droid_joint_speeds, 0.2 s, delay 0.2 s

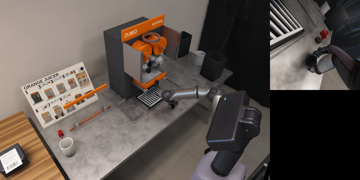R joints 120 59 36 87 75 84 -54, 479 -438 738, -1 0 -100, -17 -99 0, 27, tips 12 19 104, 20 59 105, 5 59 105, -9 34 53. Torso joints 606. Base. Camera 80 476 1775, 47 -57 -68, -78 -63 0

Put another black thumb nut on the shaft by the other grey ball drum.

[0.22, 0.05, 0.03, 0.05, 0.02, 0.19, -0.12, 0.85, 0.000, 0.000, 0.000, 0.000, 0.000, 0.000, 0.000, 0.000, 0.000, 0.000, 0.000, -0.005, -0.001, 0.000, 0.000, 0.00]
